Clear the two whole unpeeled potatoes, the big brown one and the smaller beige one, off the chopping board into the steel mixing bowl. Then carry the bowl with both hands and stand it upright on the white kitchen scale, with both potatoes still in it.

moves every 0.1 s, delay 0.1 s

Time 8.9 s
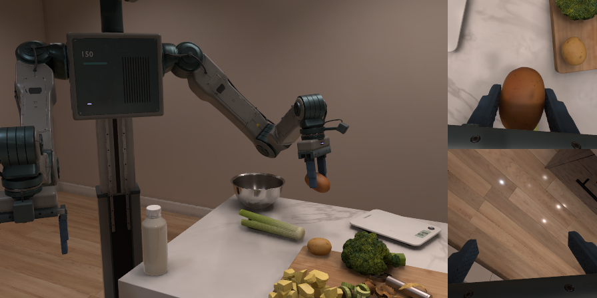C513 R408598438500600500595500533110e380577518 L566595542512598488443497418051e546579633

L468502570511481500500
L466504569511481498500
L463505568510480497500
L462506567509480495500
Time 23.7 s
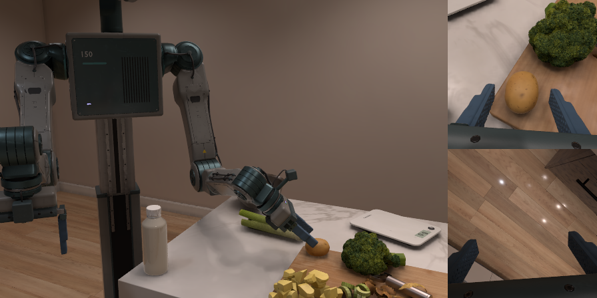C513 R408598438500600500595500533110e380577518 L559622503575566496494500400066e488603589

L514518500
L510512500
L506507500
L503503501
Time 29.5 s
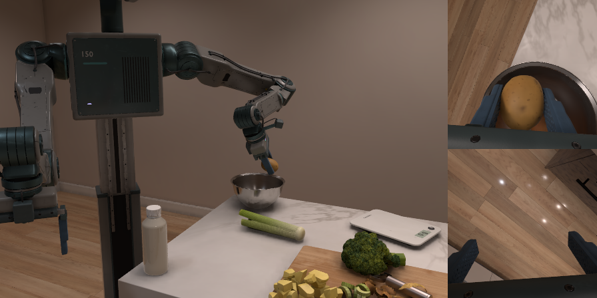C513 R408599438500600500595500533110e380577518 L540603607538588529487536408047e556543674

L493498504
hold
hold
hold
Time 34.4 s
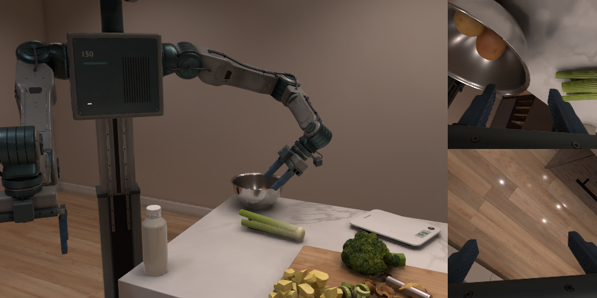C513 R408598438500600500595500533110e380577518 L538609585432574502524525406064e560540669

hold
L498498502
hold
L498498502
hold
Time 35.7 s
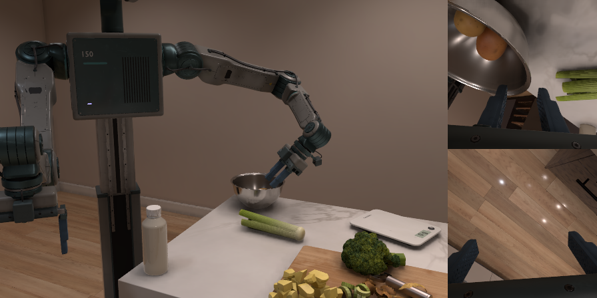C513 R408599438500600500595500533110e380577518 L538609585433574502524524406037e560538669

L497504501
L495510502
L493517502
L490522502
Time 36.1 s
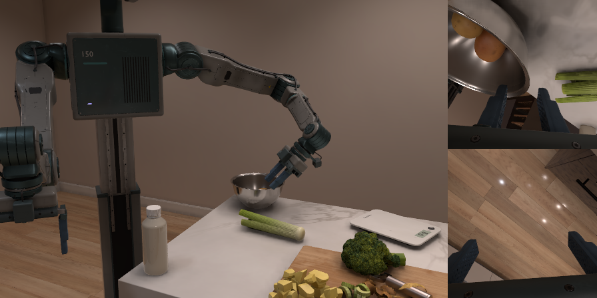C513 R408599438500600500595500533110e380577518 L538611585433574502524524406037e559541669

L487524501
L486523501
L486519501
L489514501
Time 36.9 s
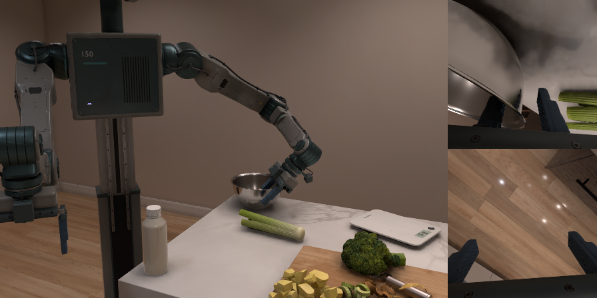C513 R408598438500600500595500533110e380577518 L531624586433574502524524406037e549561671

hold
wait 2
L499498501500500499464
hold
hold
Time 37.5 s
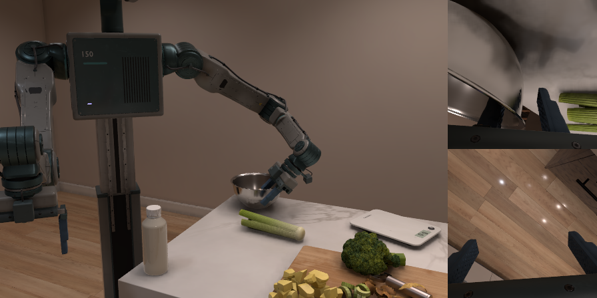C513 R408598438500600500595500533110e380577518 L531625586433574502524524406037e549561671

hold
hold
hold
hold
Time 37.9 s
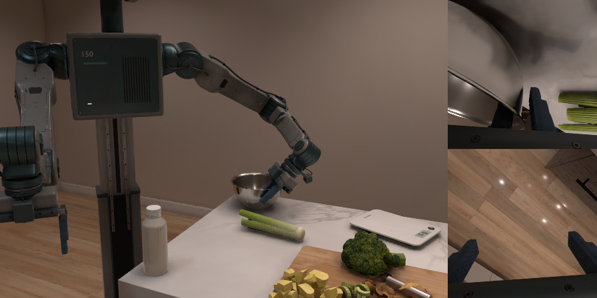C513 R408598438500600500595500533110e380577518 L531625586434575501525524406017e549561671

hold
L497499500500501500500
L494499499500502500500
L490500496500503500500
L485500493500504500500
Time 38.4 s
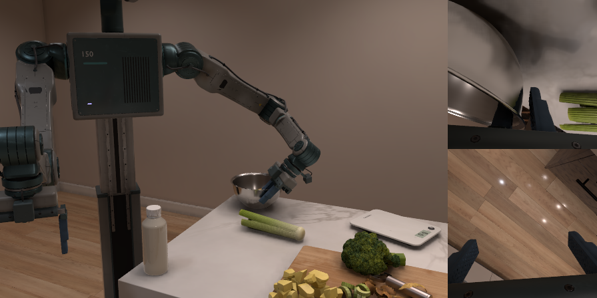C513 R408598438500600500595500533110e380577518 L530625585434575503523524406017e549562671

L478501489500505501500
L472501485499507500500
L466500480499506500500
L463500475499505500500
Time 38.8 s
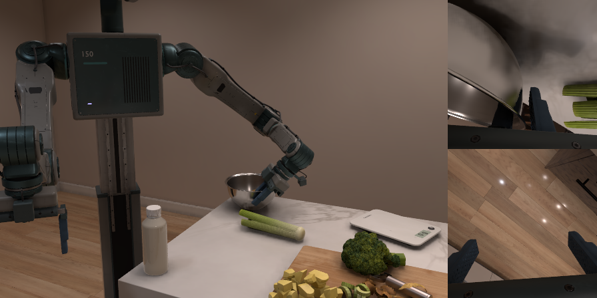C513 R408598438500600500595500533110e380577518 L522625581434575509515524404017e541577665

L462499472
L463499470499499501500
L464499469499496501500
L467499468500492501500
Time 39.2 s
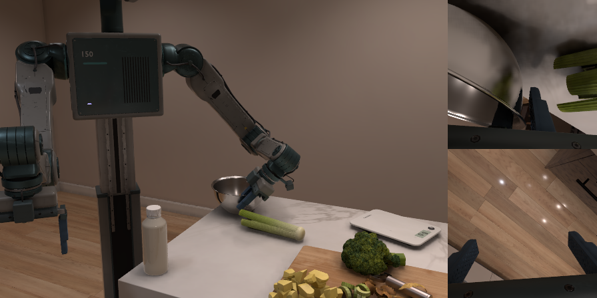C513 R408599438500600500595500533110e380577518 L509625571434575509514524404017e529592654

L469499465500488500500
L473499462499485500500
L477499460499482500500
L481499458500479500500
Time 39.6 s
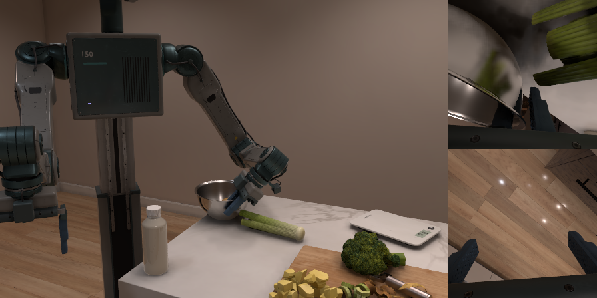C513 R408598438500600500595500533110e380577518 L500625558434575498530524408017e518601646

L487499457500477500500
L492499457500476500500
L498499458499475500500
L502499459500475500500
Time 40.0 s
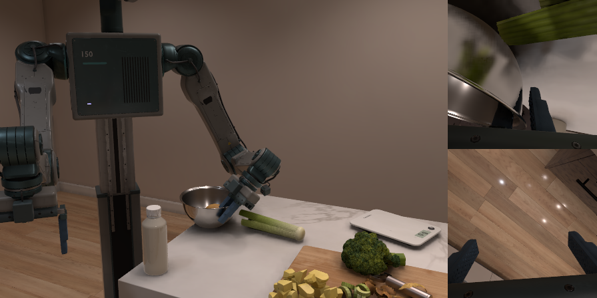C513 R408599438500600500595500533110e380577518 L497625542437575479555524420017e511605640

L506499460499475500500
L510499460499476500500
L513499460500476500500
L517499459500476500500
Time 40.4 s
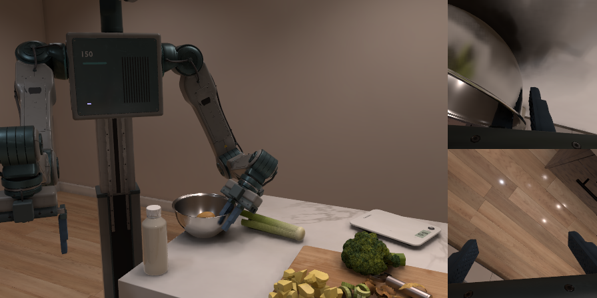C513 R408598438500600500595500533110e380577518 L499625530445575463574524437017e508606636

L521499456500475500500
L523499453499476500500
L524499449499479500500
L521499447500483500500
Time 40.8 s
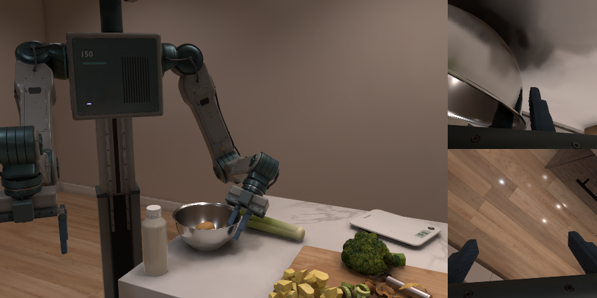C513 R408598438500600500595500533110e380577518 L507625511459575447590524465017e505608624

L517499445500489500500
L511498444
L506498444499500500500
L501498444499505500500
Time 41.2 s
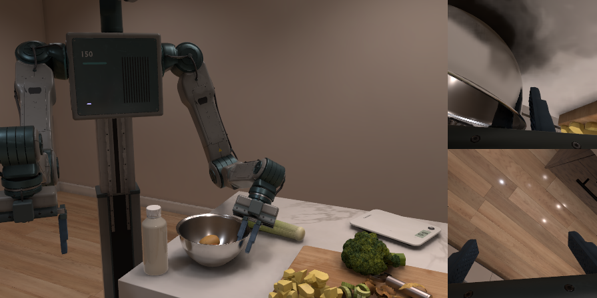C513 R408598438500600500595500533110e380577518 L512625494465575444593524473017e502606610

L497498446499509500500
L494498449500512500500
L493498457500513500500
L493498465499513500500
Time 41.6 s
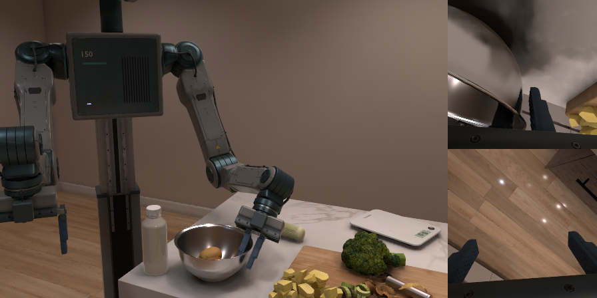C513 R408599438500600500595500533110e380577518 L511625473458575450589524461017e500597584

L494498475499510501500
L496498484499507501500
L497497492
hold
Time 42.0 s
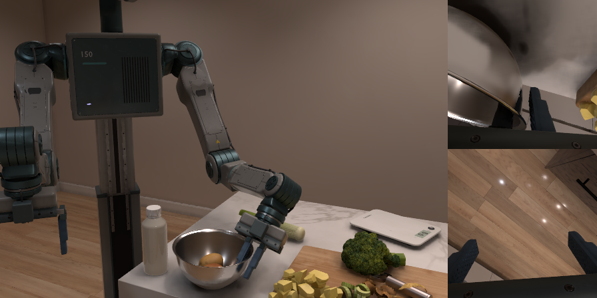C513 R408599438500600500595500533110e380578518 L510625466452575454584524451017e501591575

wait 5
L500498501
hold
hold
L500498501
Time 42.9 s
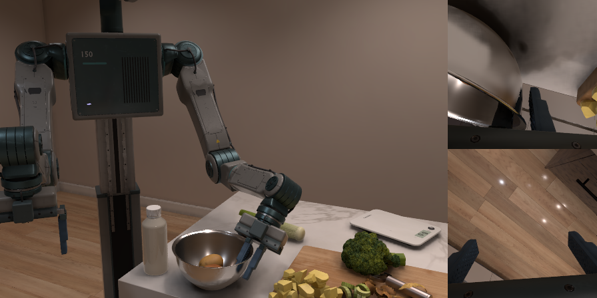C513 R408599438500600500595500533110e380578518 L510625465452574453584524451017e501591575

hold
hold
L500498501500500500520
hold
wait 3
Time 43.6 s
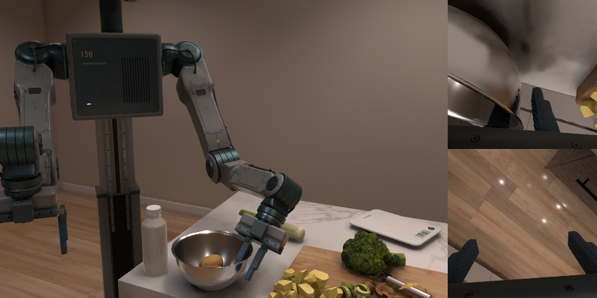C513 R408599438500600500595500533110e380577518 L510625465452575453584524451037e501591575

hold
L500496502
L502492505
L506484508
L510475511
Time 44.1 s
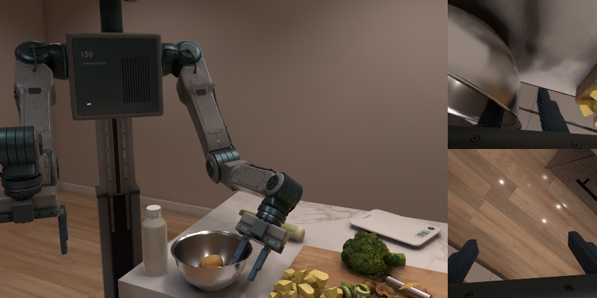C513 R408599438500600500595500533110e380578518 L510624466452575454584524451037e502591575

L512466514499501498500
L512460516497503494500
L510460518493507488500
L509465519488510481500
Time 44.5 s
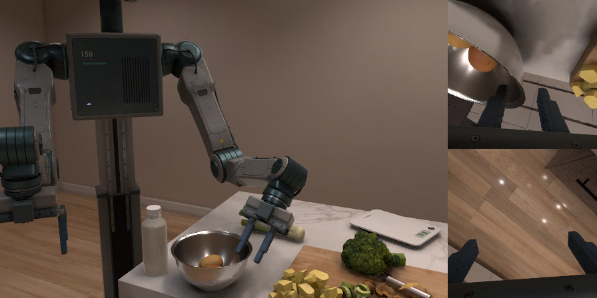C513 R408599438500600500595500533110e380578518 L515612471455576453584519449037e505592579

L507471520486513475500
L506477522486514472500
L505482524487514471500
L506488529488514470500
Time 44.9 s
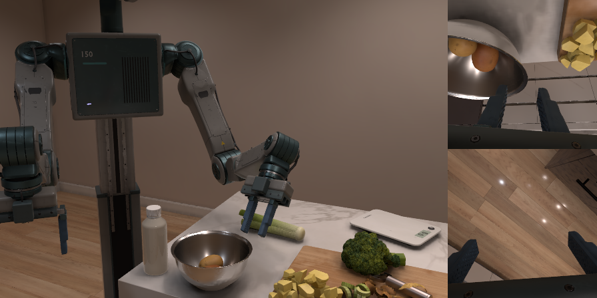C513 R408599438500600500595500533110e380577518 L518602478470579446576485437037e505597586

L505494535490515470500
L505499543493514469500
L505505550496514468500
L504510557498513468500
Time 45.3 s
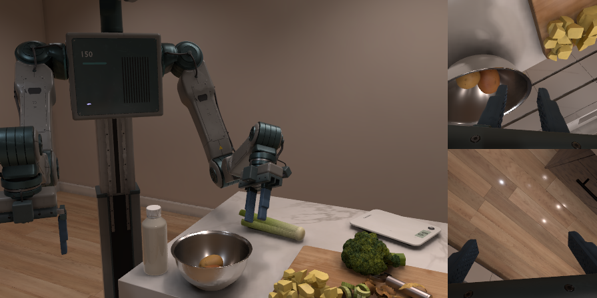C513 R408599438500600500595500533110e380577518 L519601488487579440556456429037e503602596

L504515561501514468500
L505517564504514469500
L508517562508516470500
L510515559512517472500
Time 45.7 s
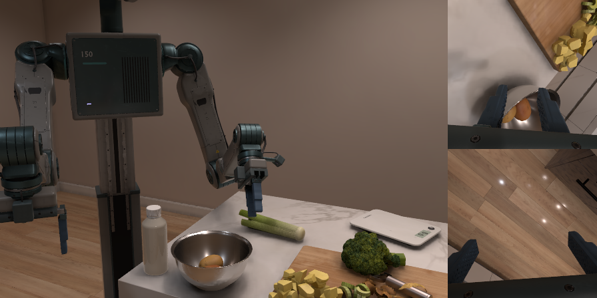C513 R408598438500600500595500533110e380577518 L522606512511580441518440422037e499610622

L513513554516518475500
L515511550520519478500
L516509546522520482500
L517507542524520485500
